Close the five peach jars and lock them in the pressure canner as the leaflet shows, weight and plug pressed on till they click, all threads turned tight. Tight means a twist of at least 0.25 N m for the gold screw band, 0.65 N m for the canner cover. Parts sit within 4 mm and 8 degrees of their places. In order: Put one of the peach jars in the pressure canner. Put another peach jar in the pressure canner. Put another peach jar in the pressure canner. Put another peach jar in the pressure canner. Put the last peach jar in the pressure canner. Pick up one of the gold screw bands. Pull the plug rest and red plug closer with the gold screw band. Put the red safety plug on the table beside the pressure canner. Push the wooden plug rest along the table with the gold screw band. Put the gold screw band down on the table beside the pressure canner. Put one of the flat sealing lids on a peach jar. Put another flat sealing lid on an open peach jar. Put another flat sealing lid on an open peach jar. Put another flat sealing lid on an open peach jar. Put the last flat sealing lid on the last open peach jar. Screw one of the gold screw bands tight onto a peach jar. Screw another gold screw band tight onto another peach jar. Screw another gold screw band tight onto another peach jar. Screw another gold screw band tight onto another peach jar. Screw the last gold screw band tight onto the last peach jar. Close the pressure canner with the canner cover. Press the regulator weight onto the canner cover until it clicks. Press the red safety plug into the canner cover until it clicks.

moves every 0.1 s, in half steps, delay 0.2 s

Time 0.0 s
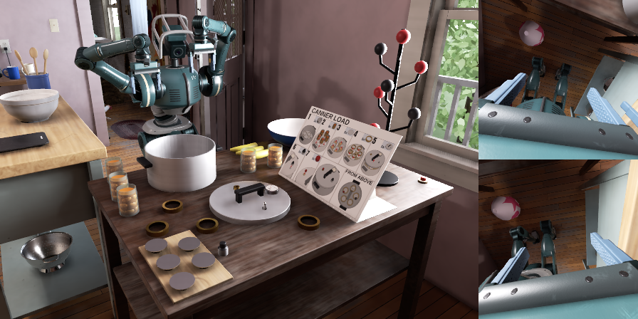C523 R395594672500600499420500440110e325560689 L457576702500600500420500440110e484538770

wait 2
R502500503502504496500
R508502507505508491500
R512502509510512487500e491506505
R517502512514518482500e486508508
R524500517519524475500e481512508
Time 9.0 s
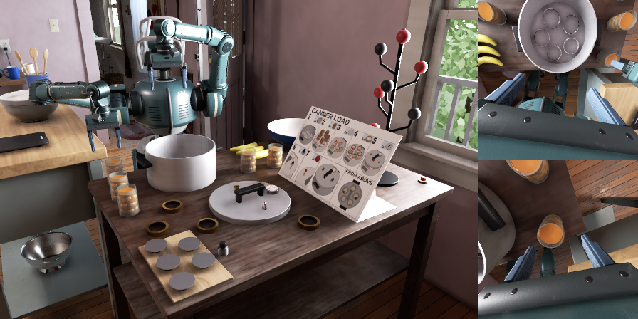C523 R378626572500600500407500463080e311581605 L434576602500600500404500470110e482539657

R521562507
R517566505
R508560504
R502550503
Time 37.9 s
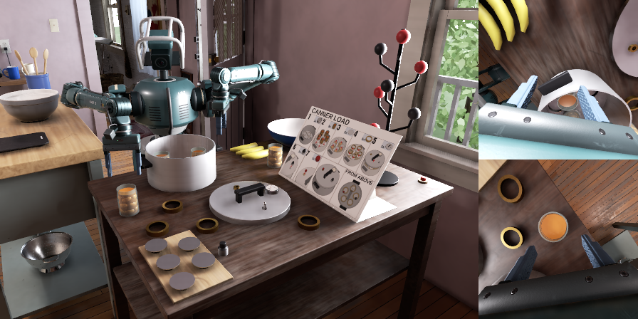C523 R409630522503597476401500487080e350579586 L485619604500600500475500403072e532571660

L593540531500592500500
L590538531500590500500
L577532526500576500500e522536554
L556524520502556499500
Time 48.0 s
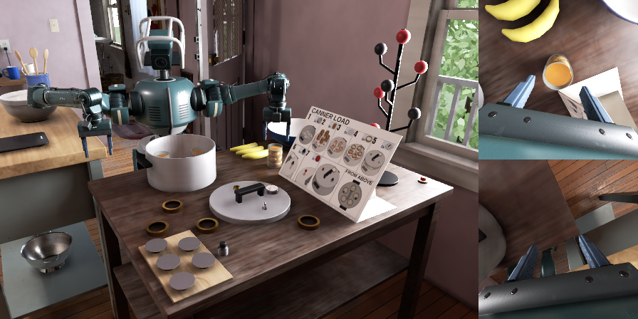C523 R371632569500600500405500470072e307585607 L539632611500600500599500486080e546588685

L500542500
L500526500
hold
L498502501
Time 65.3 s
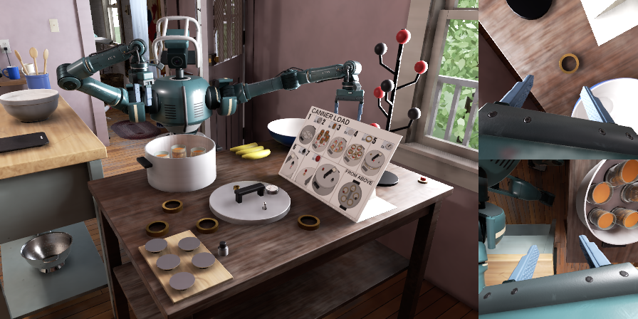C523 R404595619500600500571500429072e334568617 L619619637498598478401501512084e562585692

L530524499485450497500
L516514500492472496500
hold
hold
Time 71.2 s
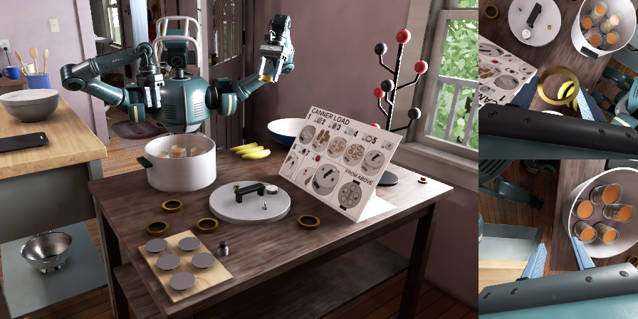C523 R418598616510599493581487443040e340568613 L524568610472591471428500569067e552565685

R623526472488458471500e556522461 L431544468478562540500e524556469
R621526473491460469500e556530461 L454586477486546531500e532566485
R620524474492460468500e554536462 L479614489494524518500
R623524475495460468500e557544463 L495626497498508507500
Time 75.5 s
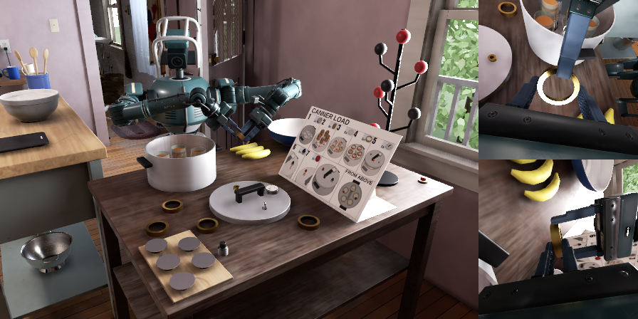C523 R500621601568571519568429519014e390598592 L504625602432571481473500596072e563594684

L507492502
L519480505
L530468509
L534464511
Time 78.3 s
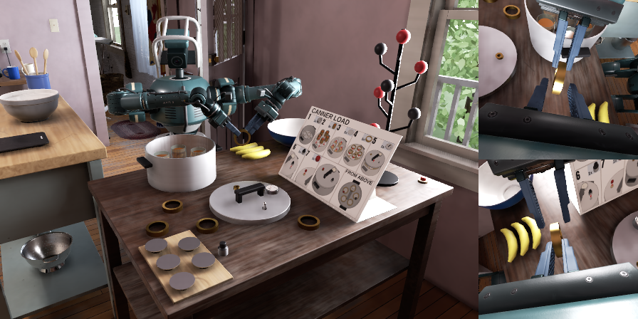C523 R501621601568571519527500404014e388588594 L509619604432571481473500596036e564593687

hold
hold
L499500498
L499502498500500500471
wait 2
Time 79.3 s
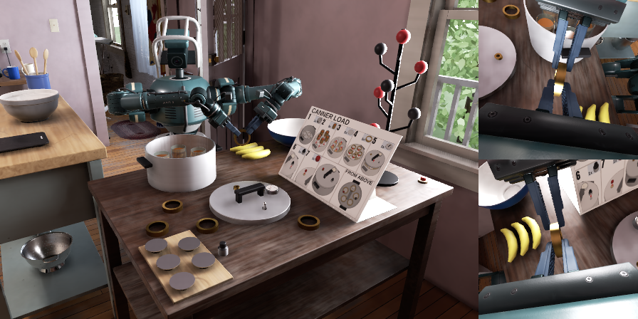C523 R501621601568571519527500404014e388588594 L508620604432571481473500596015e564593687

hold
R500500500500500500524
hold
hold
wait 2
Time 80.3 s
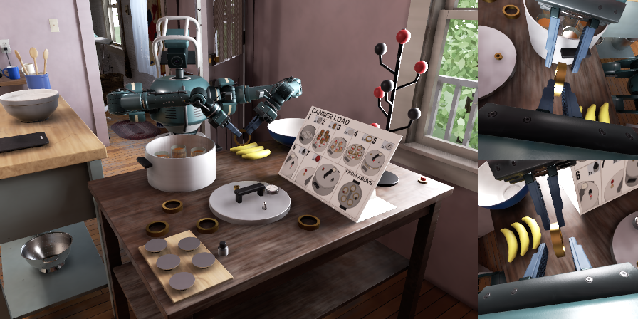C523 R501621601568571519527500404038e388588594 L508620604432571481473500596014e564593687

R428458473496526518500e447440516
R410466464496546534500e449416530 L508484494499492498500
R397472459499562544500e459406542 L524456481493478495500
R390474457504570550500e475412545 L539430472490462490500
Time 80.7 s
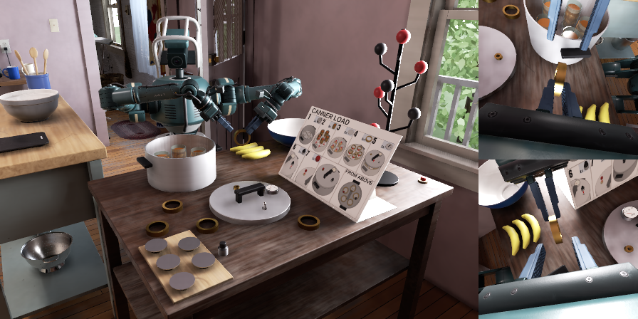C523 R490613597565575512518500402052e380582595 L508620604432571481473500596014e564594687

R385474458508574552500e489426544 L554414468489452486500
R385474461515574552500e498444537 L564406465488448484500
R384474466523574548500e502460529 L571406467488446481500
R398476474525566541500e505474519 L575406472491446479500
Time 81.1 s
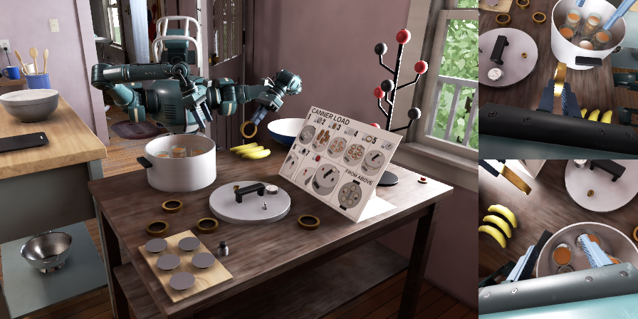C523 R467607589536592489470501405076e373564604 L516607599444573461451508587014e563590690

R418480480525554531500e506486511 L581408480493448475500
R447486488519536521500 L589414486495448474500
R478494495 L595422491496450472500e479450496
R496498498501504504500 L602430501501452472500e478450495
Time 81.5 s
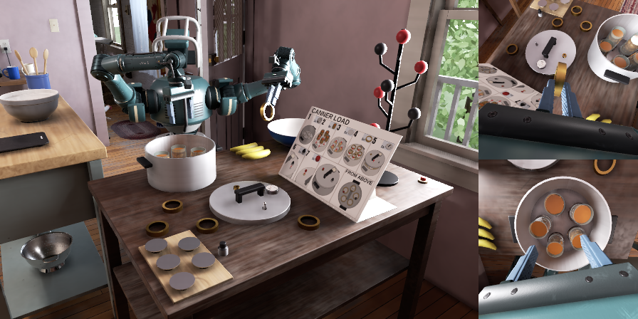C523 R446602583504600497429501430076e373558608 L532587593475576439424523561014e561581690

L611440512504456469500e479458493
L616458521508462468500e483470495
L619476528511468469500e490482500
L620496536512474467500e499496508
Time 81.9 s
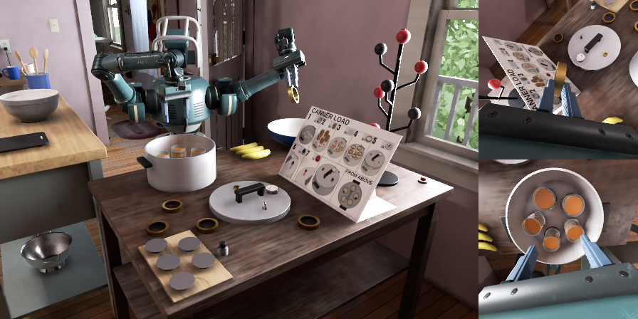C523 R443601583500600500424500435076e374557609 L553571593513576437414540531014e557571689

L617516538514480469500
L612534539515488473500
L605548537514492476500
L598560535513496477500
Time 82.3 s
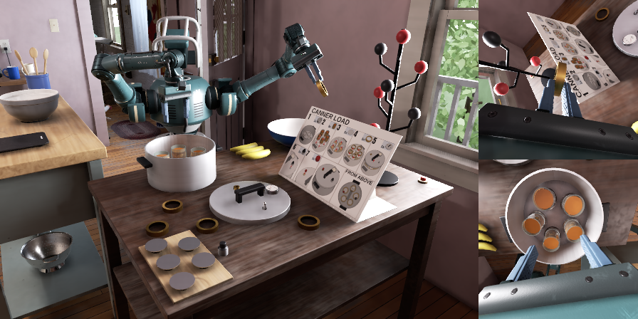C523 R443601583500600500424500435076e374557609 L578569600542575448420558518014e556570691

L590570531511500479500
L585576524510502480500
L580580518508504481500e515544532
L574584513506506482500
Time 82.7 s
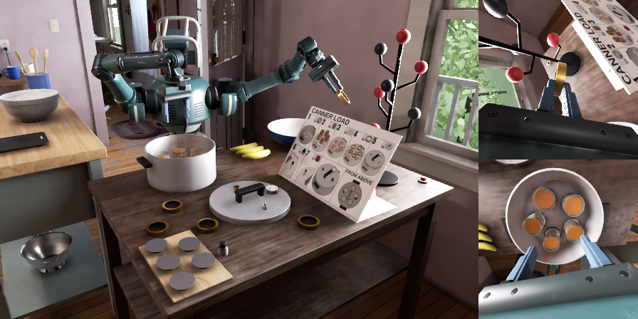C523 R443601583500600500424500435076e374557609 L600581607556571456430568522014e561579696

L570586508504506482500
L564586501502506483500
L558584495500506484500
L551578490499506486500
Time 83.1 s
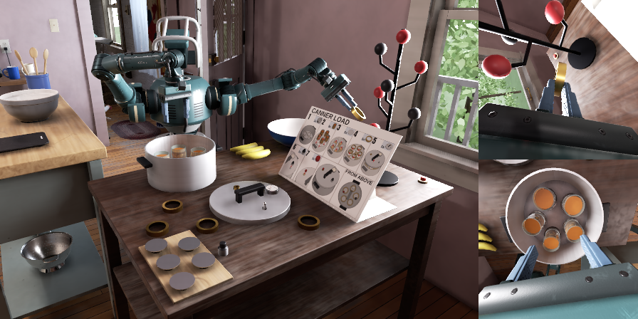C523 R443601583500600500424500435076e374557609 L616599610564564458441576527014e564589702

L546574487497504487500e504530499
L542570485497504487500e503526495
L538564483497504490500
L535558480495504491500
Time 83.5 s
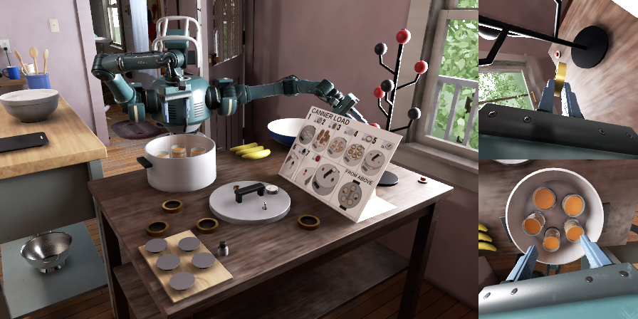C523 R443601583500600500424500435076e374557609 L628616608569557455451582529014e565596703

L530556477494502489500
L525552477494502489500e501514476
L524548479495502491500e500514474
L516534485e500510480
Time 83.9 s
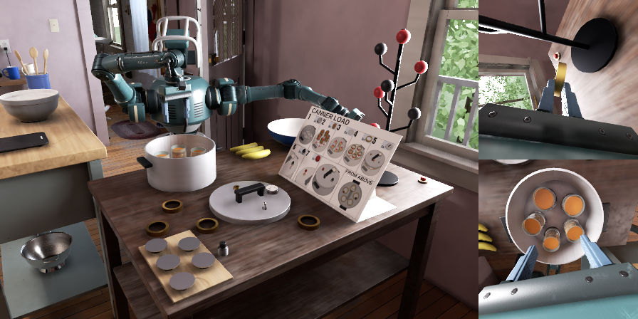C523 R443601583500600500424500435076e374557609 L635629603572550452458587527014e565599699

L507514492
L500502497499500498500
hold
hold
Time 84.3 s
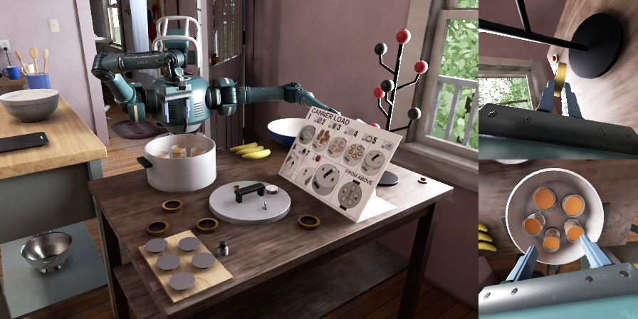C523 R443601583500600500424500435076e374557609 L639636600573546450462589526014e565601694

hold
L517504489499500498500
L535512480498500497500
L545516473496500495500
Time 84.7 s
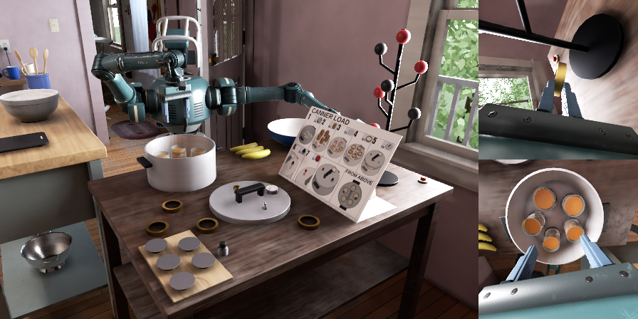C523 R443601583500600500424500435076e374557609 L639636600574545450462589525014e566601694

L545516473498500494500
L545516473498500494500
L543516474496500495500
L540514473496500495500
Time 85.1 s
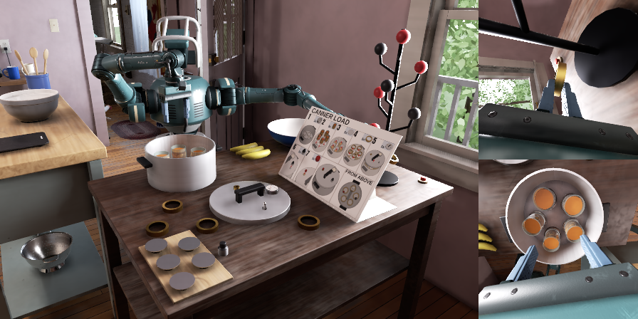C523 R443601583500600500424500435076e374557609 L647639595575542449465591524014e564602684

L535510477496500495500
L522506485
hold
hold
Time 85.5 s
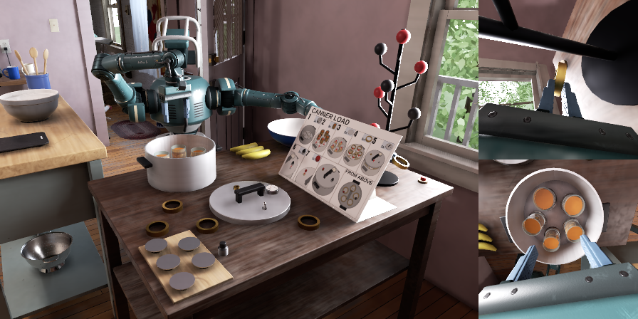C523 R443601583500600500424500435076e374557609 L656642589576539448468592521014e559608668

hold
L501500502
L504500505 B500500499
L506500511499498498500 B500500497
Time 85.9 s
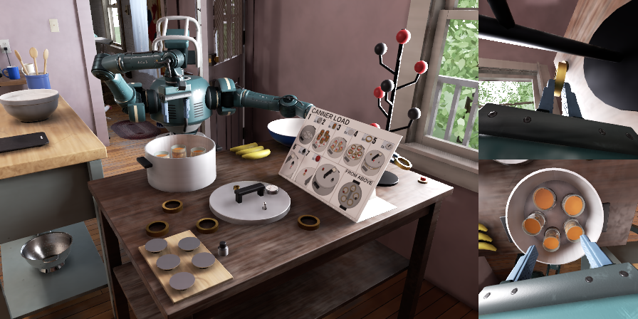C523 R443601583500600500424500435076e374557609 L657643589576538448468593521014e558610666

L508500519 B500500494
L510500525500496500500 B500500492
L514498534 B501500490
L518500539500496500500 B501500488
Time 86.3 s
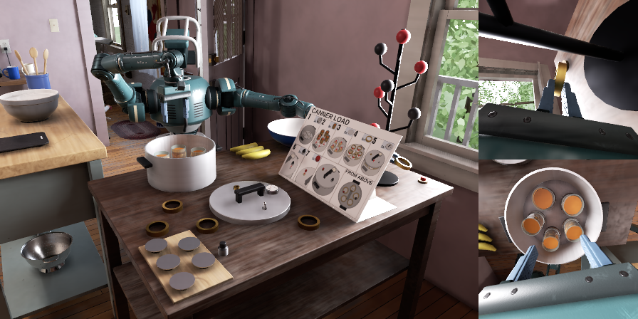C523 R442601582500600500423500436076e373557609 L657643589576537447469593521014e559609666

L521500547500494500500 B500500486
L521500550500492500500 B500500485
L523498558500492500500 B501500483
L525500561500492500500 B501500481
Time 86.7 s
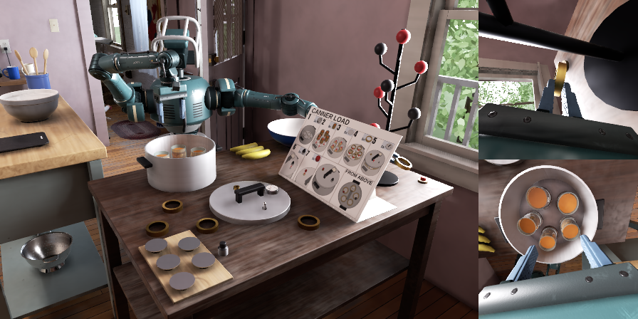C523 R438601582500600500421500438076e370557611 L657643589576537448469593521014e561608668

L529500566500492500500 B501500480
L530500571500492500500 B500500479
L531500575500492500500 B501500477
L531500575500492500500 B501500477
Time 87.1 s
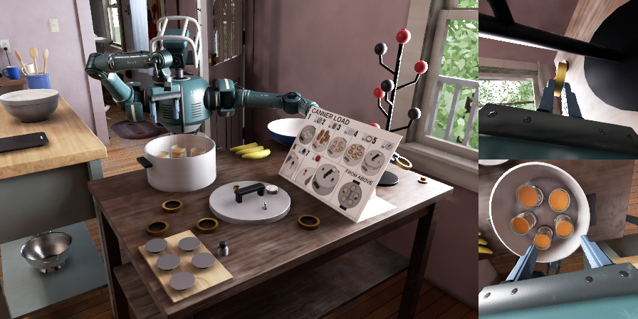C523 R432601581500600500418500443076e366557614 L657643589577537448469593521014e562607669

L532500576500490500500 B501500476
L535500580500490500500 B500500476
L535498580500490500500 B501500476
L535500580502490499500 B501499476
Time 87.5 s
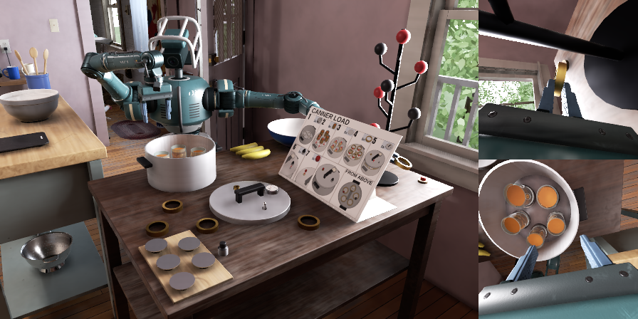C523 R424601581500600500414500449076e360557618 L657643589577537448469593521014e564607671

L532500576500490500500 B501499476
L532500576500490500500 B501500476
L531500575500492500500 B501500477
L530500571500492500500 B500500478
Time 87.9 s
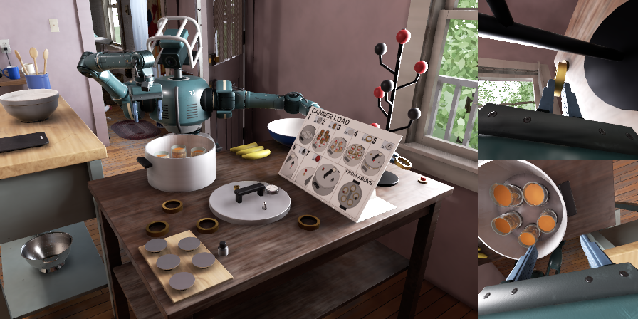C523 R416601581500600500411500455076e355557623 L657643589577537448469593521014e564607671

L528498567500492500500 B500500480
L527500563500492500500 B501500481
L526502556500492500500 B501500482
L522500551500494500500 B501500483
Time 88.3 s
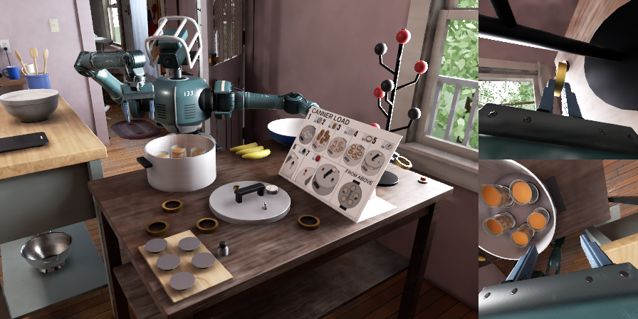C523 R409601582500600500408500461076e350557628 L657642589577537448469593521014e564608671

L520498548500494500500 B500500486
L517500540500494500500 B500500488
L515500532 B500500490
L513500526500498500500 B501500491
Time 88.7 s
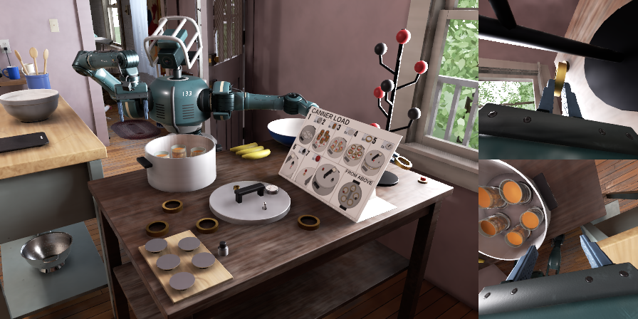C523 R403601583500600500406500465076e347557632 L657643589577537448469593521014e563608671

L510500520500498500500e500506510 B500500493
L504500512500498500500e498508507
R501500502 L503500508e499506506 B500500499
L501500507 B502501500
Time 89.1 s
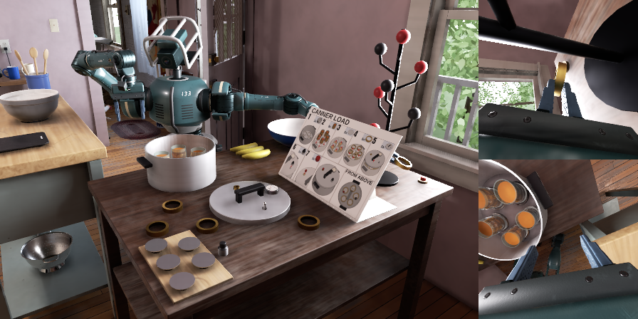C523 R400601584500600500405500468076e345558634 L657643588576537447469593521014e563609670

L499502506
B502501500
hold
hold
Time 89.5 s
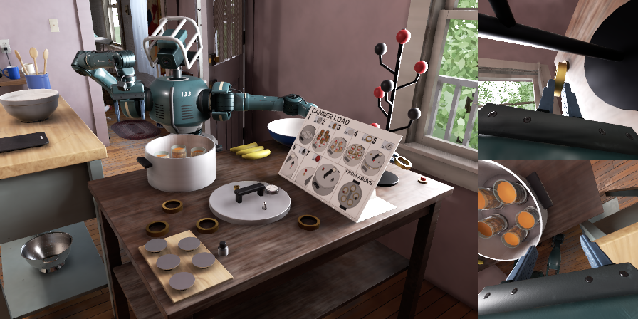C523 R400601583500600500405500468076e346557633 L657643589577538448469593521014e563610671

hold
hold
L500500500
hold
hold
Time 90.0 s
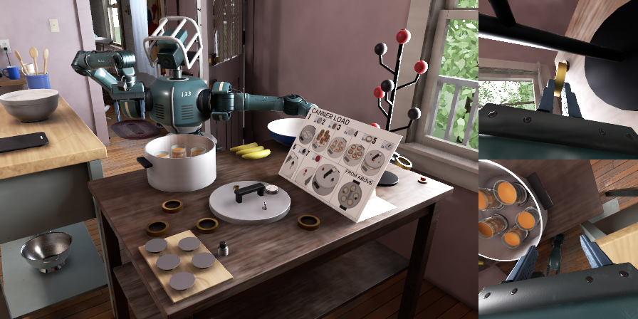C523 R400601583500600500405500468076e346557633 L657643589577537448469593521014e563610671

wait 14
Le502490499
hold
Re501498502 Le500486497
hold
hold
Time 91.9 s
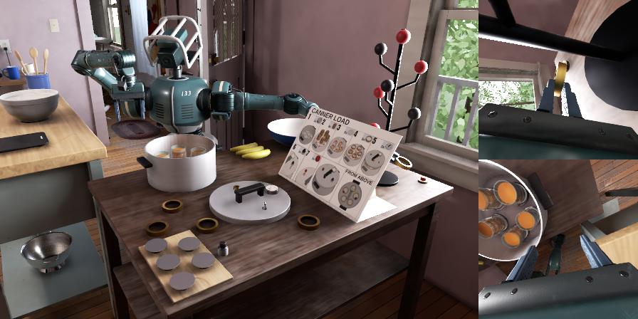C523 R400601583500600500405500468076e345557633 L657643589577537448469593521014e563608670

Re500502500 Le500490497
hold
Re498502501 Le499488496
hold
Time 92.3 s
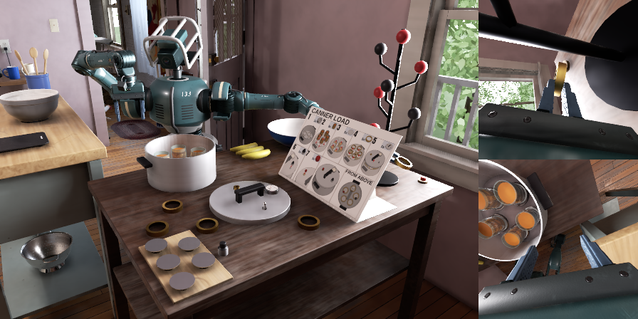C523 R400601583500600500405500468076e346557633 L657643589577537448469593521014e563607670

hold
Re498500501 Le499490496
L503502498
L511506491499498498500
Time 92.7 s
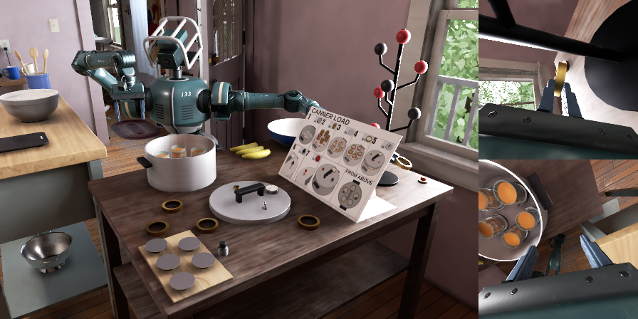C523 R400601583500600500405500468076e346557633 L657643589577537448469593521014e563605669

L518506484498496497500
L521508481
L521508481500496497500
L519508482499494496500
